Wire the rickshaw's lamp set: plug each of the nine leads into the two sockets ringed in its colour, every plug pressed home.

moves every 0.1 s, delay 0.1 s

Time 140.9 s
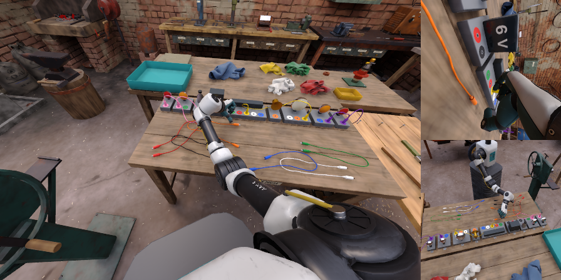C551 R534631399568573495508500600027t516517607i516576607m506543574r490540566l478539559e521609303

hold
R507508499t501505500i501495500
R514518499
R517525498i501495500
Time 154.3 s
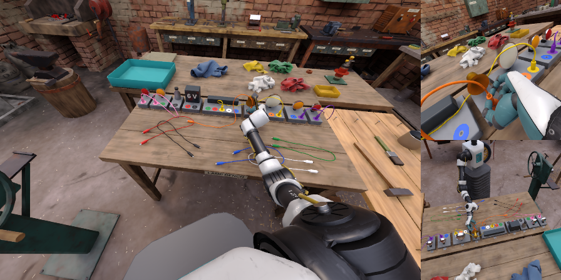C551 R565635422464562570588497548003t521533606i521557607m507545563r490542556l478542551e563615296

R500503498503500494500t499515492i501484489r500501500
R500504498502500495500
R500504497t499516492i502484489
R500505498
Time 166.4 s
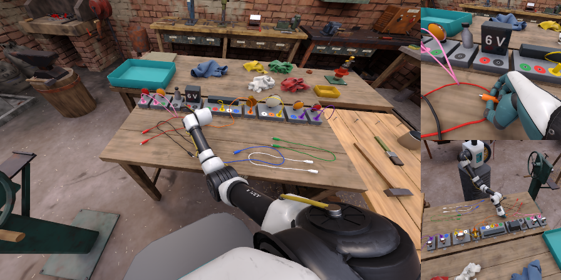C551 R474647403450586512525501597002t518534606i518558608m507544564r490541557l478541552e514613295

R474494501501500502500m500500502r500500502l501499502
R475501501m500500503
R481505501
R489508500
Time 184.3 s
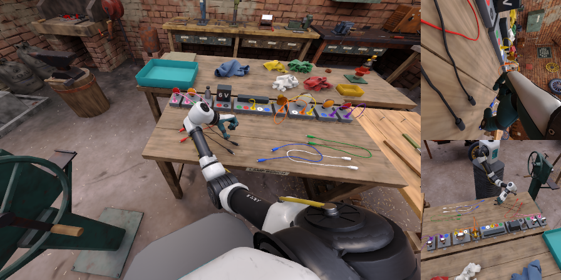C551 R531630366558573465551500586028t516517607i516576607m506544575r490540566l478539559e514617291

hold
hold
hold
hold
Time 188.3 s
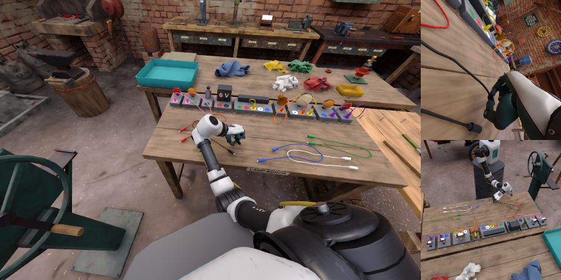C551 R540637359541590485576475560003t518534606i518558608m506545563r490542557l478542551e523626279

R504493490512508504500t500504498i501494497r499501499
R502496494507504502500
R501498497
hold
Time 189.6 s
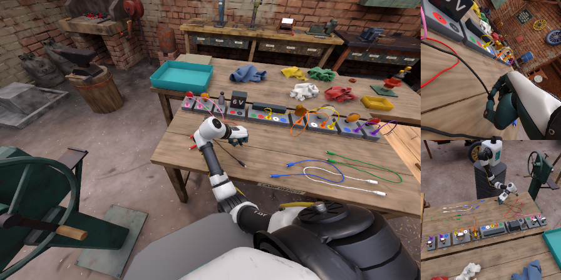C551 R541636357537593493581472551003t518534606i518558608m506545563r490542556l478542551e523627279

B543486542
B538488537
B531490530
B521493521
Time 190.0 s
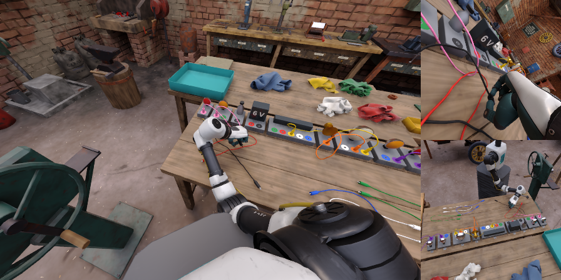C551 R541636357537593493581472551003t518534606i518558608m506545563r490542556l478542551e524627275

B510497510
hold
hold
hold
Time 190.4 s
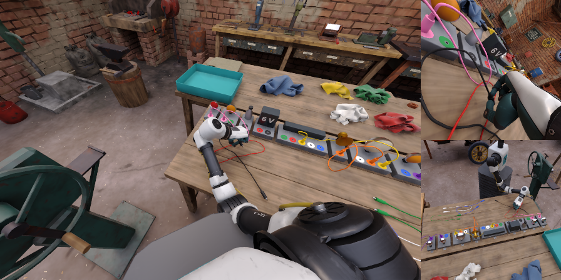C551 R541636356537593493581472551003t518534606i518558608m506545563r490542556l478542551e524627274

hold
hold
hold
hold
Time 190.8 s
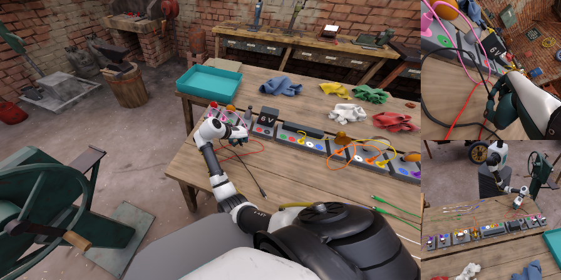C551 R541636357537593493581472551003t518534606i518558608m506545563r490542556l478542551e524627276

hold
hold
hold
R501495503503502501500
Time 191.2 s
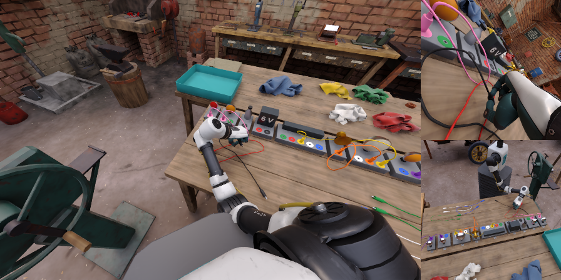C551 R541636357537593493581472551003t518534606i518558608m506545563r490542556l478542551e524627276

R503492508507504502500
R505490512512507503500
R506491514515510504500
R507491517520513506500
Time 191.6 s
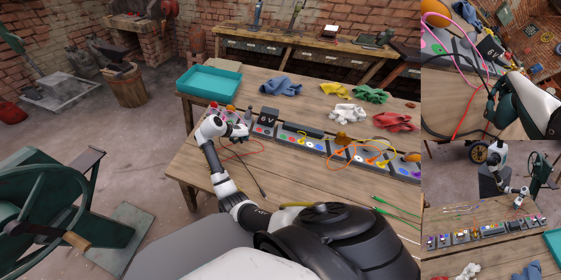C551 R542634361533594501586469541003t518534606i518558608m506545563r490542556l478542551e526626280

R507491518524514507500
R508491519527516508500
R507492519528517508500
R507492519528517508500
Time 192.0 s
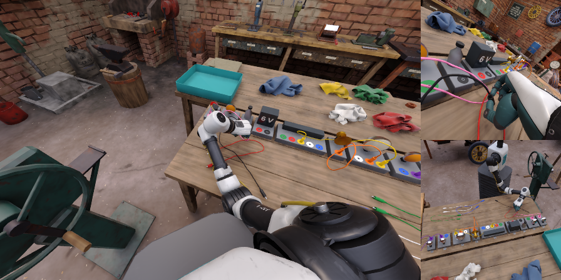C551 R545631369527593523594469516003t518534606i518558608m506545563r490542556l478542551e528625282

R507492519528517508500
R507493519527517508500
R507496520525516508500
R507499520522513507500
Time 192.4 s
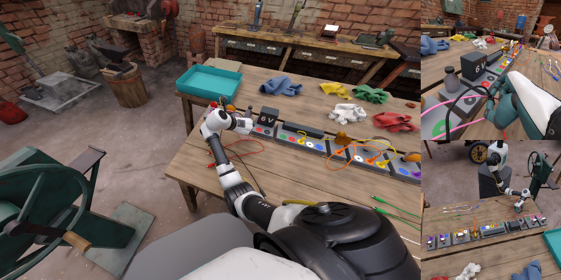C551 R548629378526582551596481482003t518534606i518558608m506545563r490542556l478542551e530624286

R507502518517510505500
R506505515511507503500
R505505511506504502500
R502503505
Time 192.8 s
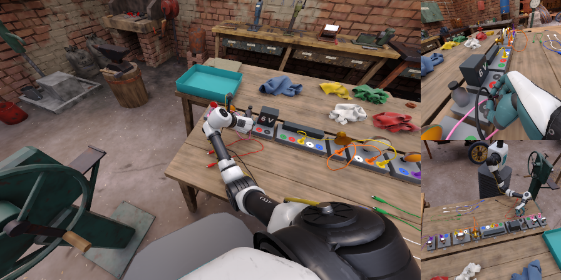C551 R551630387529569566593495464003t517534606i518558608m506545563r490542556l478542551e531621291

R500500501
hold
hold
hold
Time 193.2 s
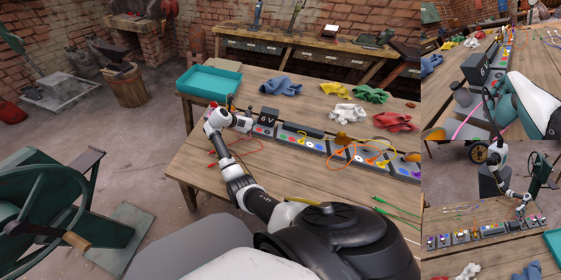C551 R552631389529568567593496463003t517534606i518558608m506545563r490542556l478542551e531621292

hold
hold
hold
R501500503503500500500
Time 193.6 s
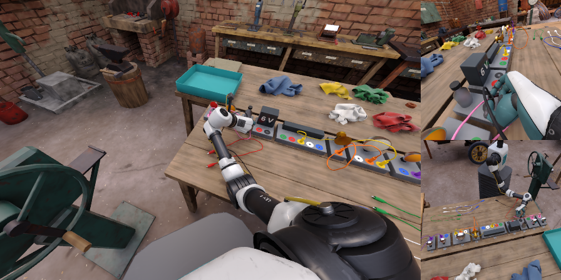C551 R552631389529568567593496463003t517534606i518558608m506545563r490542556l478542551e531621292

R503503507505500501500
R503504508504499501500
R502503505
R501502501
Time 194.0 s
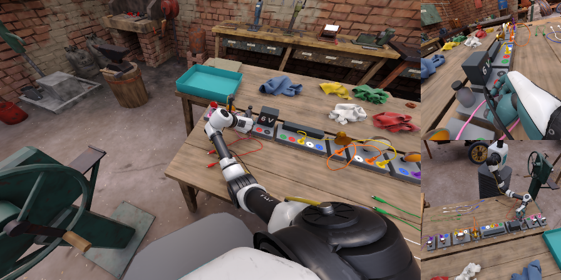C551 R553633392528565570593499464003t517534606i518558608m506545563r490542556l478542551e532620292

R500502499
R499503499
R499504499
R499505499
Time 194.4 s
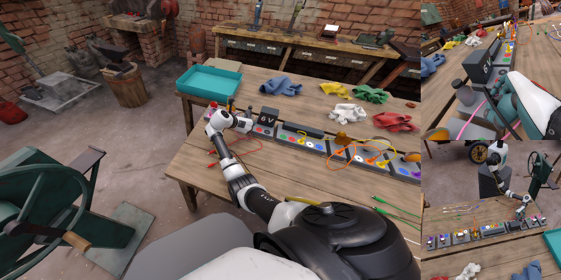C551 R553634392528565570593499464003t517534606i518558608m506545563r490542556l478542551e532620292

R500506498t500505497i501493496
Rt500507497i502492496
Rt500508496i502491495
Rt500509496i502490495
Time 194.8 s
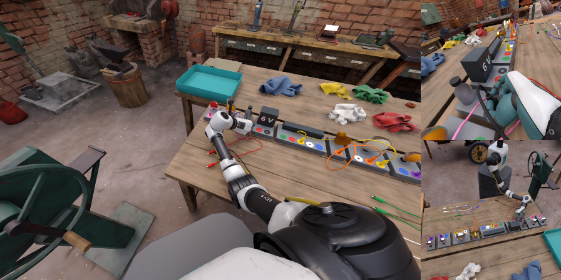C551 R553636392528565571593499464003t518534606i519558607m506545563r490542556l478542551e532621292

Rt501511495i502489494
Rt501511494
hold
R500499499
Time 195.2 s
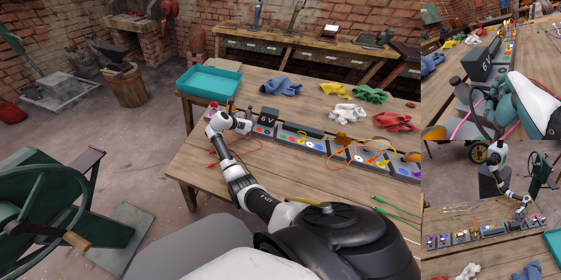C551 R553636392528565570593499464002t518533607i522557608m506545563r490542556l478542551e533621292

hold
hold
hold
R500493499
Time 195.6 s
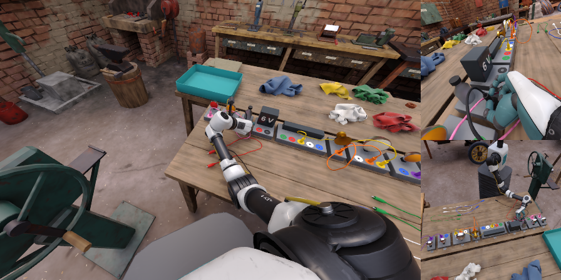C551 R553636392528565570593499464002t518534606i522557608m506545563r490542556l478542551e533621292

R500487499
R500483499
R499485499t502508496i498492495m500501499r500501499
R498487496t502504498i498495497
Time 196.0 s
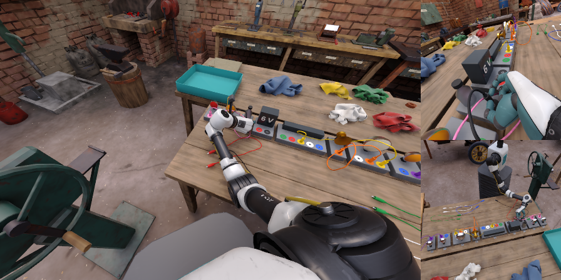C551 R553632392528565570593499464002t517534606i522557608m506545563r490543556l478542551e532620292

R497490493i498495497
R497494493
Rt501507497i501495498
Rt500505498i501496499
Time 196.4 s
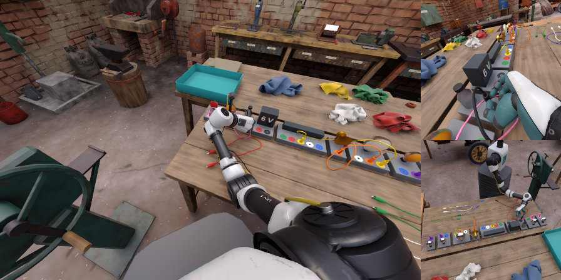C551 R552629390528565570593499464000t519535606i519554606m506546562r490543556l478542551e532621292

R500498499t499504498i500496499
Rt499501502i500498502m500498512r500497511l501497509
Rt499501502i500498502
Rt499502502i500498501
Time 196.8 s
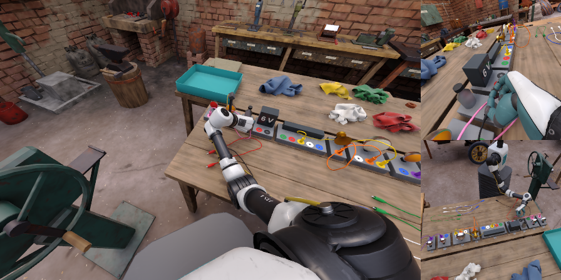C551 R552629390528565570593499464000t518539605i519551606m506545564r490542557l478541552e532621292

Rt499504500i500496499
Rt500505500
Rt500505499
Rt501506499
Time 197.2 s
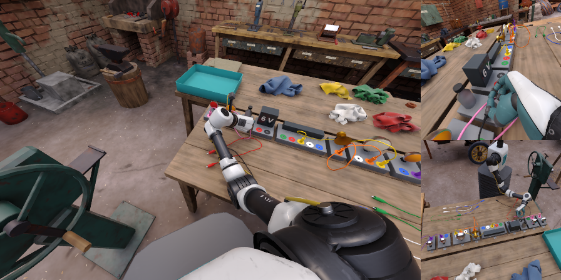C551 R552629390528565570593499464000t517540608i519551609m506543574r490540566l479539560e532621292

Ri501496498
Rt501506499
Rt501506496i501494496m500500499r500500499l500500499
Rt502511492i502490492m500500497r500500497l500500497
Rt502515489i503486489l501500497
Ri503486490m500500497r500500497l501501497
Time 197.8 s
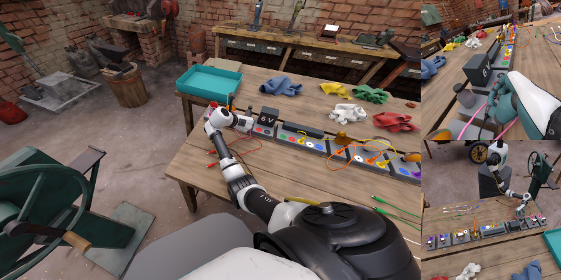C551 R552629390528565570593499464000t517542608i519551609m507543573r490540565l478539559e532621292

Rt502514491i503487491m500500497r500500497l501501497
Rm500500497
Rm500500497r500500497l500500498
Rm500500497r500501497l500500498
Rm500500497l500500498
Rm500500497r500501497l500501498
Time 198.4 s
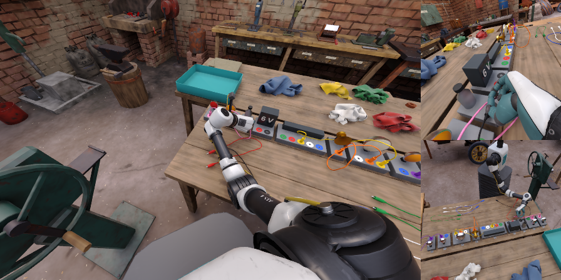C551 R552629390528565570593499464000t517542607i519551608m507544566r490541559l479540553e532621292

Rm500500497l500501498
Rm500501498r500501498
Rm500501498l500501499
Rr500501499
Rr500501499
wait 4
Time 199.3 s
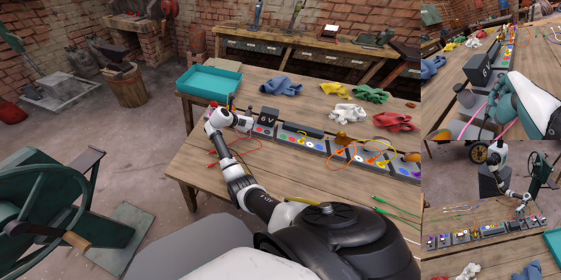C551 R552629390528565570593499464000t517542607i519551608m507545563r490543556l478542551e532621292

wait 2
R498488499t502513491
R495477498500499500500t501504498i501497496m500500502r500499502l500499501
R488469496496494499500t499487499i498514499m500499505r500499504l501498505
R480468494492488499500t499478500i497524499m500499510r500498508l500499506
R471470492489482499500t498479500i497523501m500499506l501499504
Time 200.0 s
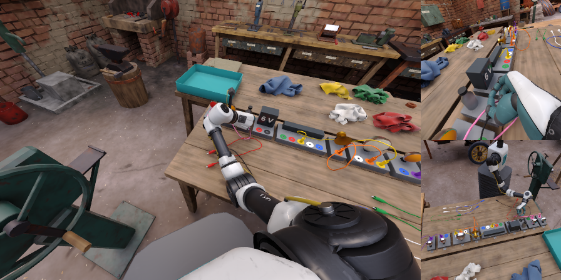C551 R549621389524568569595497469000t517537606i519558607m507544566r490541559l478540554e529620293

R465474490487479498500t499485501m499500506r500500504l500500502
R464477490488481498500t500494500r500500502l500500502
R467479491491486499500t500497500r500500502l500500502
R474482493495493499500m500500501
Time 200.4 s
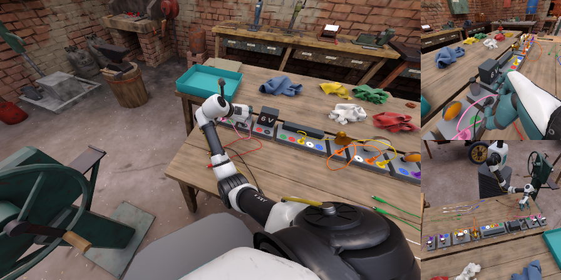C551 R536612386510578562600493494026t516518607i516576608m506543573r490541564l478540557e522619292

R482485495t500499499
R491490497
R497496498l501499501
hold
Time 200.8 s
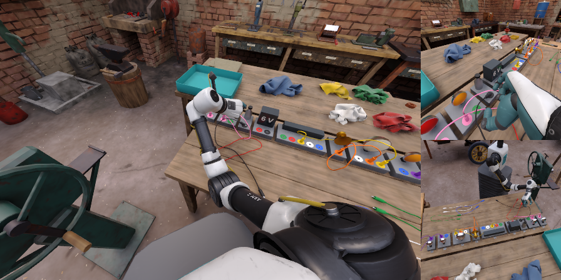C551 R528607384507580559600491500027t516518606i516576608m506543574r490540566l478540559e516616292

hold
R503500501496496498500t501505500i501495500
R507502503491492495500t502510500
R511504505486488492500t501506500i501495500
R511507506482484491500t500501500i500495500
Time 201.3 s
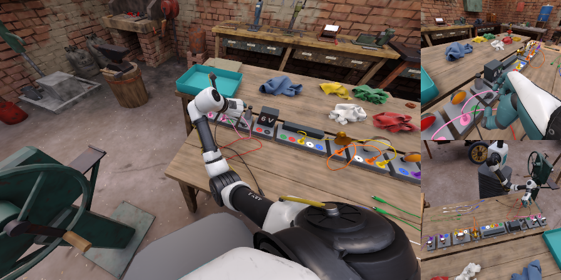C551 R530608385506585553599487508019t517524606i517572608m506543574r490540566l479539559e519616294

R511508506478481489500i500495500
R510509506476479487500t499499500
R509509506476479486500t500503500
R509509507475478486500t500504500
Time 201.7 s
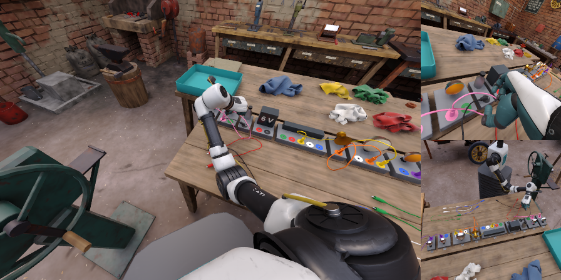C551 R535613387511596526589479540017t516523606i517567608m506543574r490540566l479539559e524614299

R510509507475478486500t501502499i501496498
R509510506475478486500t501502500i500499500
R509511506476479486500t501503499i501496498m500500499r500500499l500500499
R508511505477480487500t500501501i500501501m500500501r500500501l500500501
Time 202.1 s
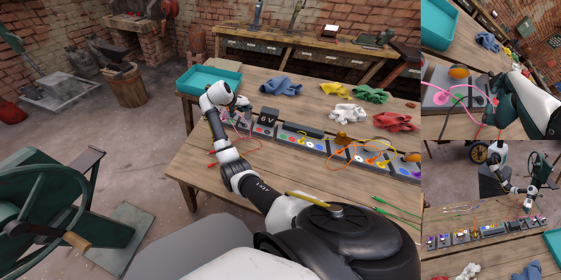C551 R540618389527596496567484572013t517527606i518565607m506543574r490540566l479539559e526610304

R506511504480483489500m500500501l500500501
R505511503484486491500r500500501l500500501
R503510502489489493500t500499500
R502508500492493495500
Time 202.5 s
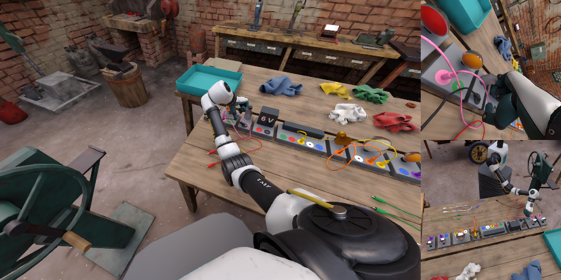C551 R543623391544588480547497588012t517528607i518566608m506543575r490540567l479539560e526608306

R500504499496496498500
hold
hold
hold
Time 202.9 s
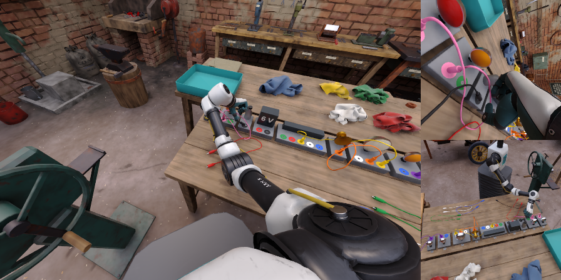C551 R543625391547585477543500590013t517527607i518566608m506543575r490540567l479539560e526608306

R499500492
R499502485
R499505481
R500506480501501501500
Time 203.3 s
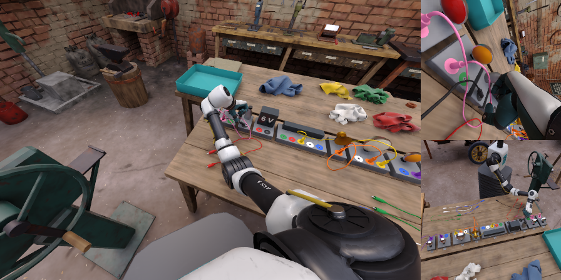C551 R543626387547585478543500590013t517527607i518566608m506543575r490540567l479539560e527610304

R502510483
R504513487501501501500
R506516494500500501500
R508515501500500502500
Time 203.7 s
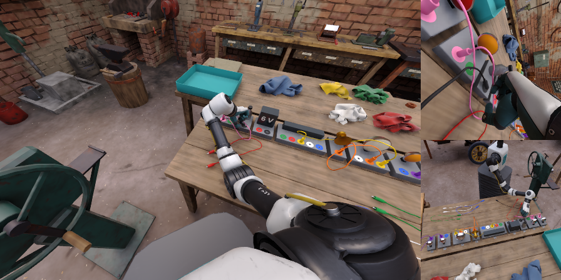C551 R545631382546586478544499590013t517527607i518566608m506543575r490540567l479539560e529616298

R509509509
R510504514501501501500
R509500518
R508499518
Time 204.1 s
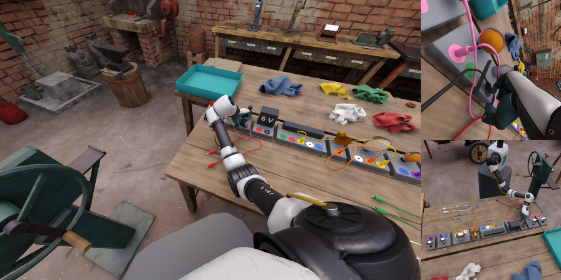C551 R549635387544587478544500590013t517527607i518566608m506543575r490540567l479539560e532614301

R506503514
R504507509
R502509504
R501506501
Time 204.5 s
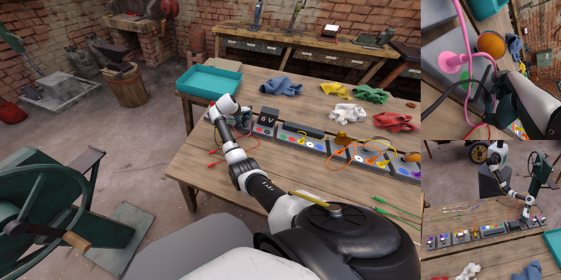C551 R551638392544587478544500590013t517527607i518566608m506543575r490540567l479539560e533612303

R500503499i499501500
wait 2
Ri500500499
Rt500505500i500495500
hold
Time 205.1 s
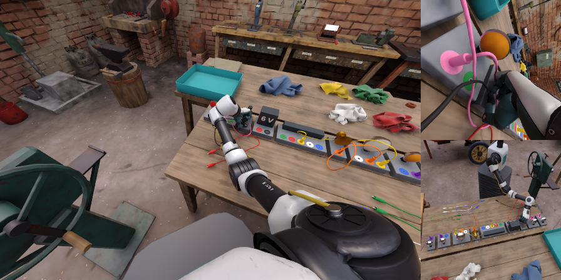C551 R551640392544587479544500590013t517527607i517567608m506543575r490540567l479539560e533612303

Ri500495500
Rt500502500i501495500
Ri501495500
Rt500502500i500495500
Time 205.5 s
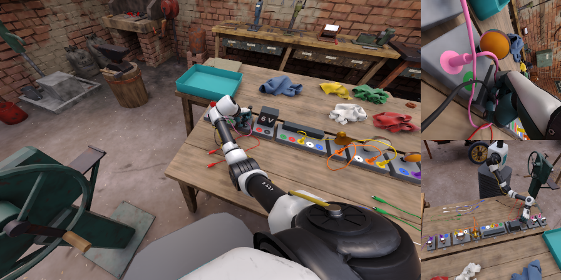C551 R551640392544587479544500590005t517532607i518561608m506543574r490540567l479539560e533612303

Rt500501500i500499500
Rt500502498i500497498m500500499r500500499l500500499
Rt501504498i501495498m500500497r500500497l501500497
Rt501503498i501496498
